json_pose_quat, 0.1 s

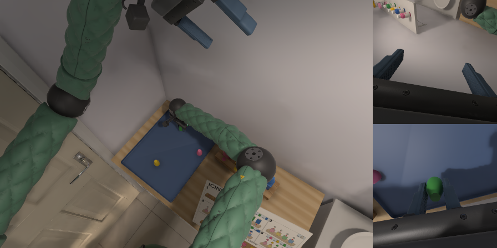R 880 -78 88, 1 0 -100, 48 88 0, 28. L 658 -282 911, 0 -75 -67, 42 61 -68, 110. Base. Camera 335 -315 1169, 46 17 -87, 25 -97 -6
{"right": {"position": [0.880, -0.078, 0.088], "rotation": [0.004, 0.246, 0.969, 0.001], "gripper": 0.028}, "left": {"position": [0.658, -0.282, 0.911], "rotation": [0.089, 0.195, 0.892, -0.399], "gripper": 0.110}, "base": [0.000, 0.000, 0.000]}

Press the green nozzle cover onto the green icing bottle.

{"right": {"position": [0.861, -0.129, 0.104], "rotation": [0.001, 0.247, 0.969, -0.001], "gripper": 0.019}, "left": {"position": [0.659, -0.281, 0.911]}, "base": [0.000, 0.000, -0.001]}
